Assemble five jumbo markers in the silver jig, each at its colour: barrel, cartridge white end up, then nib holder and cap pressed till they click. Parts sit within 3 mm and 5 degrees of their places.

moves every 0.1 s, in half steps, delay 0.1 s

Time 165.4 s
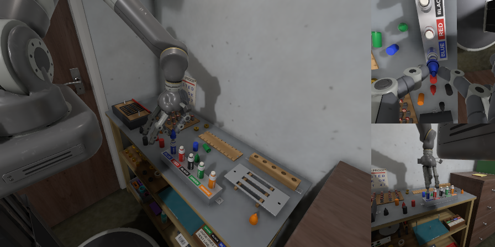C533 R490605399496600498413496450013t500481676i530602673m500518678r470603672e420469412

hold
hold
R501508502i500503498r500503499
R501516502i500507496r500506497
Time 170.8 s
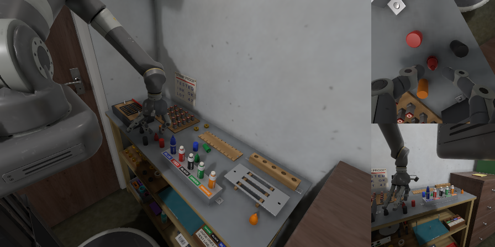C533 R466631434495600500400495501028t500473676i530624657m500525678r470622660e407487419

R502522499
R500516500
R500510500
hold
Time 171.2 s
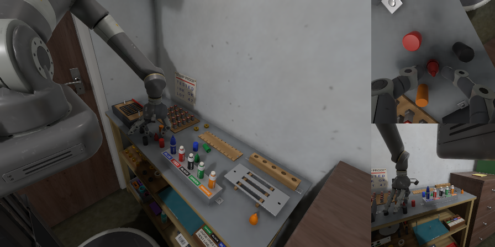C533 R466635434495600500400495501028t500473676i530624657m500525678r470622660e408490420

R499500498
hold
Rt500504500m500496500r500503497
Rt500505500m500495500
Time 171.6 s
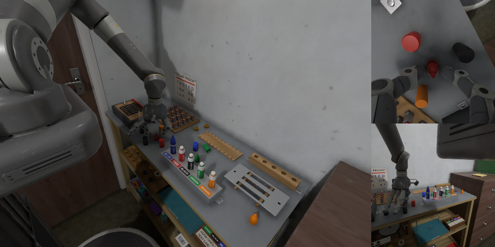C533 R466635433495600500400495500027t500474676i530624657m500524678r470622660e408490420

Rm500495500
Rt500505500m500495500
Rt500505500m500495500
Rt500505500m500495500
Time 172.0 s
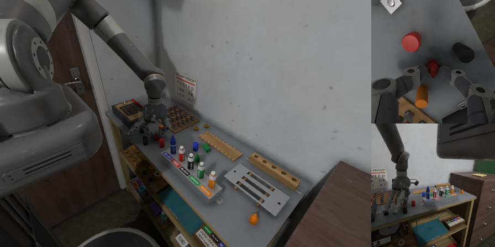C533 R466635433495600500400495500018t500478676i530624657m500519678r470621660e408490420

Rt500502499i500499501m500495498r500503497
Rt500506497i500494505m500489495r500500499
Rt500510495i500493506m500483492r500496503
Rt500511495i500492506m500483493r500494505
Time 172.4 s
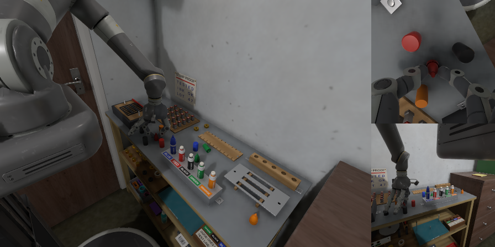C533 R466635433495600500400495500014t500480676i530620661m500517678r470617664e408490420

R500496500t500512496i500492506r500494504
R502484499t500511496i500492506r500496503
R503470498i500492505r500496502
R509450488i500492505r500494504e489466486
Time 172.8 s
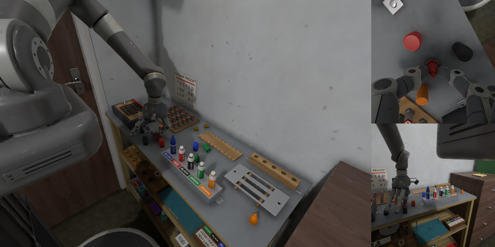C533 R467632433495600500400495500014t500480675i530611667m500517677r470611668e408487419

R516434475i500492505r500496503
R527428462i500492505r500494503
R537428452500500500500i500492505r500497501
R541432444i500492504r500499500
